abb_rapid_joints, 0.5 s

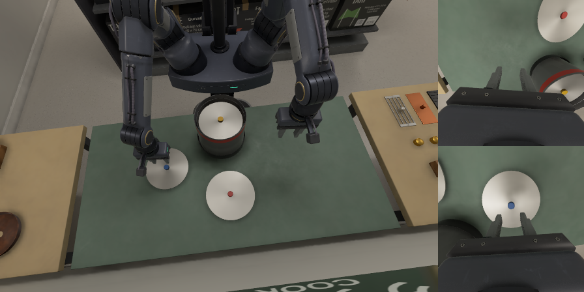R joints -24 51 -42 92 16 44 -16, 510 -236 103, -1 -1 -100, 0 -100 1, 40. L joints -43 37 -56 95 12 60 -12, 477 219 237, 0 0 -100, 0 -100 0, 40. Torso joints 545. Base. Camera 773 17 831, -40 -3 -92, 1 100 -4
T_ROB_R: MoveAbsJ [-24.1,51.4,-41.9,92.4,16.0,44.1,-16.4], vmax, fine, tool0;
T_ROB_R: g_MoveTo 39.9;
T_ROB_L: MoveAbsJ [-43.1,37.5,-56.5,95.0,12.2,60.1,-12.0], vmax, fine, tool0;
T_ROB_L: g_MoveTo 39.7;
Set_torso [545.1];
Set_base [0.0,0.0,0.0];

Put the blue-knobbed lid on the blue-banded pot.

T_ROB_R: MoveAbsJ [-18.0,58.9,-37.1,91.7,18.4,35.8,-18.2], vmax, fine, tool0;
Set_base [0.1,-0.1,0.0];
